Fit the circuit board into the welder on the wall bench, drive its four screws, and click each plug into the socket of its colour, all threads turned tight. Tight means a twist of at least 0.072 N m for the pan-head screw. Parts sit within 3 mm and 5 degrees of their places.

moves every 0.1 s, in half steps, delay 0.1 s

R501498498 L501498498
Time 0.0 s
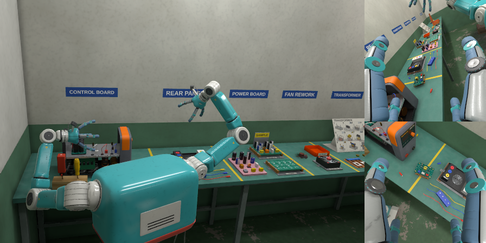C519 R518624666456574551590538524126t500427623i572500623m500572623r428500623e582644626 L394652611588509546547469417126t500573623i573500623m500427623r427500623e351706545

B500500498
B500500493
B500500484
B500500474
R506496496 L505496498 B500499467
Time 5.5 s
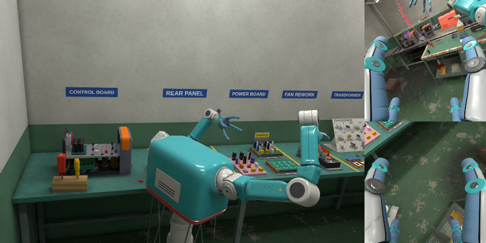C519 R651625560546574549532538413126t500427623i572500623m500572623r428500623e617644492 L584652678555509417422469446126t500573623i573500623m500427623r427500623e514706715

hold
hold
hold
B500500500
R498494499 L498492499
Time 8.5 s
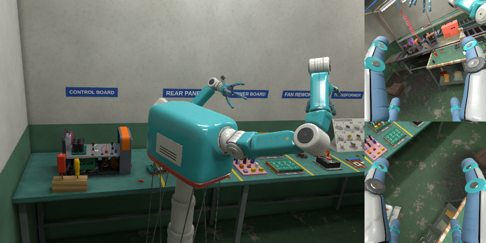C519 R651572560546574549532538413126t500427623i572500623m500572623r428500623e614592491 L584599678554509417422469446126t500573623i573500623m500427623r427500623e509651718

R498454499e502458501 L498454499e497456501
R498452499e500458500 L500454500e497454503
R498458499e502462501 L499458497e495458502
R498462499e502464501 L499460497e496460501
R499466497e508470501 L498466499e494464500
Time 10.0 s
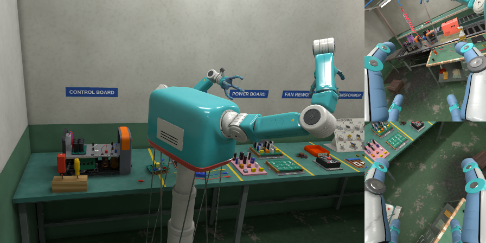C519 R651556560546574549533538413126t500427623i572500623m500572623r428500623e616575491 L581593682556515418425467443109t500561623i561500624m500439624r439500624e502636720

L471560522515488529500t500495500i489500500m500511500r511500500
L474552519517486529500t500495500i489500500m500511500r511500500
L475548517517484529500t500494500i489500500m500511500r511500500
L475546517515480529500t500493500i489500500m500511500r511500500
L477546517514478526500t500492500i488500500m500512500r512500500
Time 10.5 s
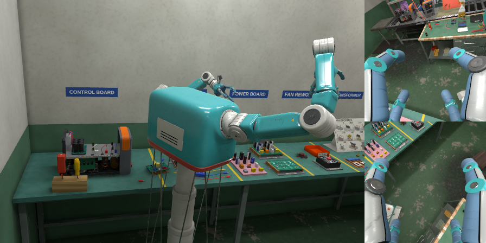C519 R651556560546574549532538413126t500427623i572500623m500572623r428500623e616575491 L574610688558542430444458429084t500552624i546500624m500454624r454500624e488634724

L475548517515476524500t500491500i488500500m500512500r512500500
L475550517513474524500t500492500i495500500m500505500r505500500
L472552518512472521500t500489500i494500500m500506500r506500500
L472552518509470518500t500488500
L472556520507468517500t500495499i491500498m500509498r509500498
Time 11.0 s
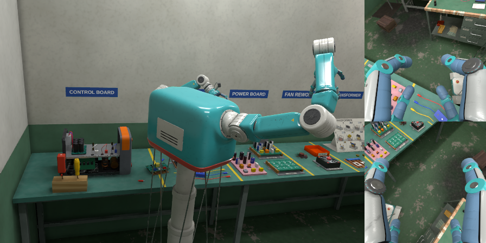C519 R651556560546574549533538413126t500427623i572500623m500572623r428500623e616575491 L567625693561562451473458413058t500538624i534500624m500466624r466500624e475631726

L469560521505466515500t500484494i475500490m500525490r525500490
L469562521502466511500t500497500i500500499m500500499r500500499
L469562523501466509500i507500502m500493502r493500502
L468564525497464508500
L468564525495464507500
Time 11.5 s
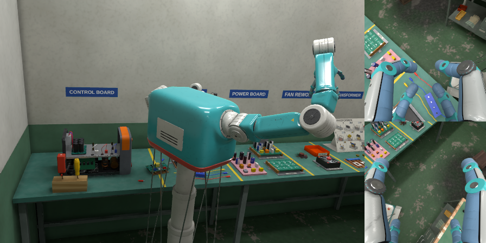C519 R651556560546574549533538413126t500427623i572500623m500572623r428500623e616575491 L559643700566570473507459409043t500529623i527500622m500473622r473500622e460633724

L467566527492464504500t500501500
L466566530491464501500e443534463
L461562533489464500500
L458558534487466502500
L449550535487466502500
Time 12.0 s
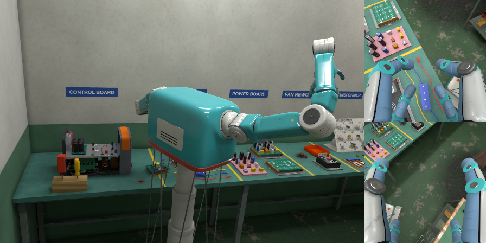C519 R651556560546574549533538413126t500427623i572500623m500572623r428500623e615575491 L550661709570570490537451421048t500531623i531500623m500469623r469500623e444640715

L442542537487466502500
L434534532486466504500
L431530527485466505500
L431528522483468507500
L431528520482468509500
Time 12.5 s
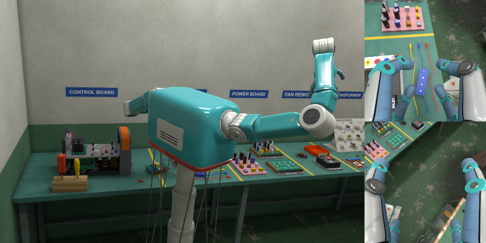C519 R651556560546574549533538413126t500427623i572500623m500572623r428500623e615575491 L533672718569572502561443444048t500531623i531500623m500469623r469500623e427640703

L434528519483468513500
L437530516482470515500
L440530513482472515500
L441532511482472515500
L443530512483472517500
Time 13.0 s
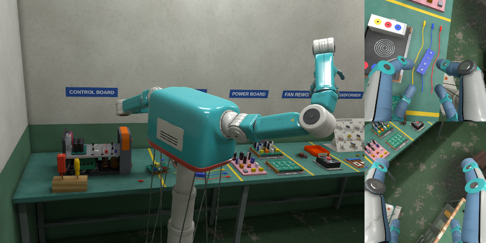C519 R651556560546574549533538413126t500427623i572500623m500572623r428500623e616575491 L516681722559581507579445474048t500531623i531500623m500469623r469500623e417637695

L445530510483472519500
L450530510484472520500
L452530509486474521500
L453532507486474523500
L453530507486474523500
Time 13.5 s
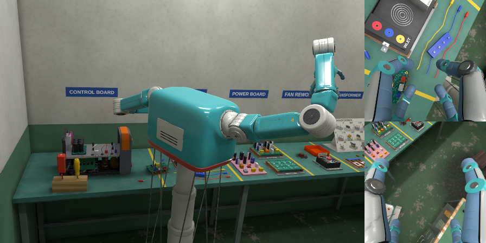C519 R651556560546574549533538413126t500427623i572500623m500572623r428500623e616575491 L501690725541591507591458504048t500531623i531500623m500469623r469500623e413635691

L455530507488474523500
L456532506488474523500
L456532506489474524500
L454534505491472526500
L447542505493472525500
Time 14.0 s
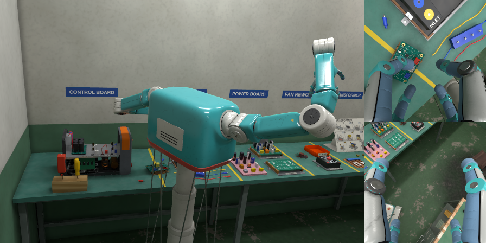C519 R651556560546574549533538413126t500427623i572500623m500572623r428500623e616575491 L488699726519598503593481531048t500531623i531500623m500469623r469500623e414635693

L441550505494476523500
L435558503495480520500
L436558501497486514500
L451546500497492508500
L473530499
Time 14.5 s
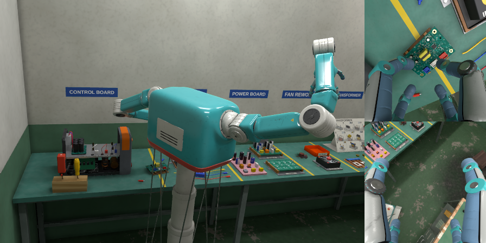C519 R651556560546574549533538413126t500427623i572500623m500572623r428500623e616575491 L472714727501600500587499549048t500531623i531500623m500469623r469500623e414637691

L489520500
L497516501
L500508500
hold
hold
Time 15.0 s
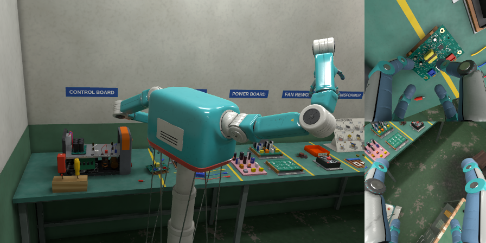C519 R651556560546574549533538413126t500427623i572500623m500572623r428500623e616575491 L470719727501600500587500550048t500531623i531500623m500469623r469500623e414639689

hold
hold
hold
L500496500
hold
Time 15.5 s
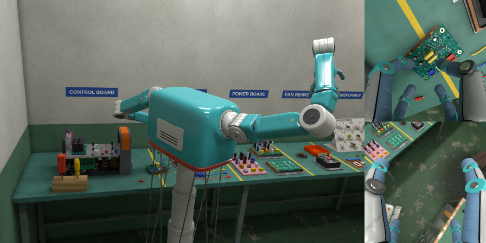C519 R651556560546574549533538413126t500427623i572500623m500572623r428500623e616575491 L470719727501600500587500550048t500531623i531500623m500469623r469500623e414639689

hold
L498496499
hold
L500500500t500496500i496500500m500504500r504500500
L503516499t500495500i495500500m500505500r505500500
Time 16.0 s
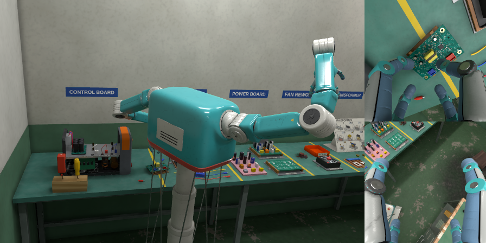C519 R651556560546574549533538413126t500427623i572500623m500572623r428500623e616575491 L469719727501600500587500550048t500531623i531500623m500469623r470500623e413639689

L506536496500502500500e513530492
L512560491502504501500t500491497i488500496m500512496r512500496e523544489
L514576490502506501500t500499500i499500500m500501500r501500500e531550490
L512572491i501500501m500499501r499500501
L506562494500502500500
